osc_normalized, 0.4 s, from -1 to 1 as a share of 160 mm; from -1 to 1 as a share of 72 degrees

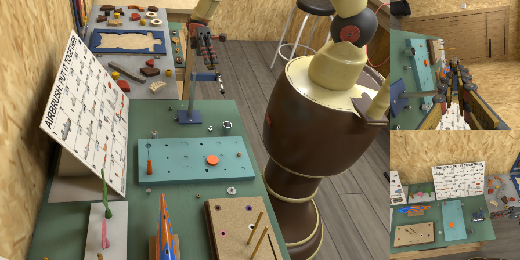R 449 -37 171, -7 100 0, 7 1 100, 7. Base. Camera 634 854 713, -13 -72 -68, -99 9 10

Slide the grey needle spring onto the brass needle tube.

[-0.003, 0.029, -0.006, 0.000, 0.000, 0.000, 0.93, 0.000, 0.000, 0.000]
